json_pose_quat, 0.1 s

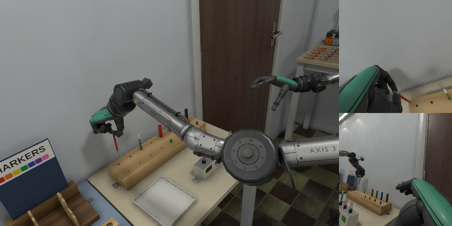R 489 -127 141, 31 79 -53, 69 19 70, 96, tips 15 -12 123, 21 106 124, 4 106 125, -13 107 122, -28 104 102. L 722 422 171, 11 3 -99, -96 -25 -11, 0, tips 17 -35 106, 19 -53 108, 6 -44 71, -10 -40 64, -21 -40 58. Base. Camera 114 709 610, 64 -57 -51, -70 -70 -10
{"right": {"position": [0.489, -0.127, 0.141], "rotation": [0.058, -0.413, -0.770, -0.483], "gripper": 0.096, "thumb": [0.015, -0.012, 0.123], "index": [0.021, 0.106, 0.124], "middle": [0.004, 0.106, 0.125], "ring": [-0.013, 0.107, 0.122], "little": [-0.028, 0.104, 0.102]}, "left": {"position": [0.722, 0.422, 0.171], "rotation": [0.045, -0.791, 0.609, -0.034], "gripper": 0.000, "thumb": [0.017, -0.035, 0.106], "index": [0.019, -0.053, 0.108], "middle": [0.006, -0.044, 0.071], "ring": [-0.010, -0.040, 0.064], "little": [-0.021, -0.040, 0.058]}, "base": [0.000, 0.000, 0.000]}

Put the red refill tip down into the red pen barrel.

{"left": {"position": [0.698, 0.390, 0.187], "rotation": [0.043, -0.767, 0.640, -0.036], "thumb": [0.017, -0.036, 0.106], "middle": [0.006, -0.044, 0.072], "ring": [-0.010, -0.041, 0.064], "little": [-0.021, -0.040, 0.057]}}
